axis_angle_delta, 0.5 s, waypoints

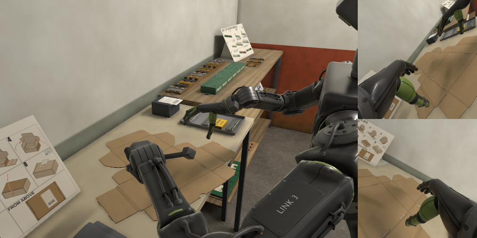R 486 -120 142, 36 24 -90, 93 2 37, 90, tips 15 -6 124, 21 98 126, 4 99 125, -12 100 122, -28 100 105. L 505 192 158, 25 -28 -93, -64 67 -37, 90, tips 15 6 124, 21 -98 126, 4 -99 125, -12 -100 122, -28 -100 105. Base. Camera 113 716 638, 42 -79 -44, -88 -47 -2

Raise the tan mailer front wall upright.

right position: 4.5 2.7 -7.3; rotation: -0.78 -0.09 0.62 6.7; gripper: 6.3; thumb: 0.0 1.6 0.0; index: 0.0 -1.5 0.0; middle: 0.0 -1.3 0.0; ring: 0.0 -1.1 0.0; little: 0.1 -1.1 0.4
left position: 11.8 -1.1 -5.2; rotation: -0.16 0.09 0.98 19.4; gripper: 6.3; thumb: 0.0 -1.6 0.0; index: 0.0 1.4 0.0; middle: 0.0 1.2 0.0; ring: 0.0 1.1 0.0; little: 0.1 1.2 0.4
base: 0.0 0.0 0.0
